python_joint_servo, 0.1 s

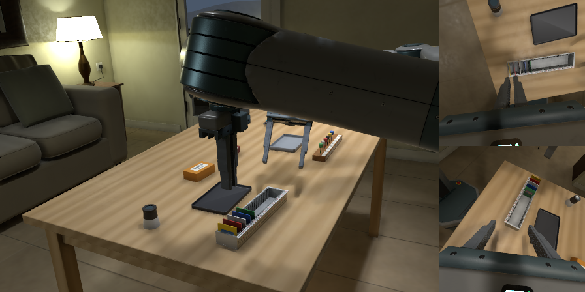R joints 86 41 -91 81 -57 70 -80, 664 -151 865, -13 60 -79, 93 34 11, 88. L joints 107 27 -108 90 105 -80 61, 654 132 919, 0 0 -100, 3 -100 0, 10. Torso joints 606. Camera 192 802 1289, 55 -77 -33, -82 -57 -6
right.servo_j([1.501, 0.717, -1.588, 1.410, -0.995, 1.218, -1.402])
right.gripper.move(0.088)
left.servo_j([1.866, 0.464, -1.881, 1.563, 1.839, -1.404, 1.061])
left.gripper.move(0.010)
torso.move(0.606)

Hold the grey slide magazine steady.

right.servo_j([1.439, 0.733, -1.584, 1.453, -0.975, 1.073, -1.255])
left.servo_j([1.810, 0.439, -1.893, 1.549, 1.793, -1.357, 1.080])
